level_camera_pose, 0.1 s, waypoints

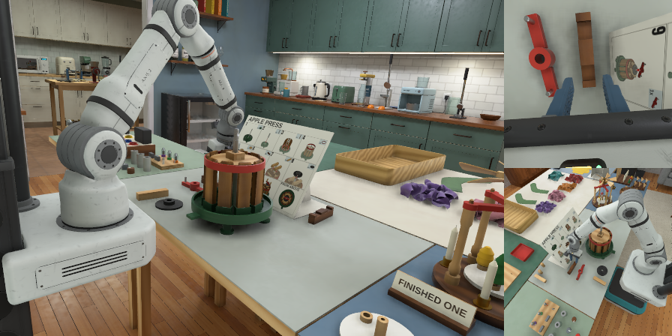R -99 352 1222, -17 97 20, 76 0 64, 38. Base. Camera 428, 2 26 96, 100 -7 0
R475588556483597520576500564038 B500500500

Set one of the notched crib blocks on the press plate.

R475589556
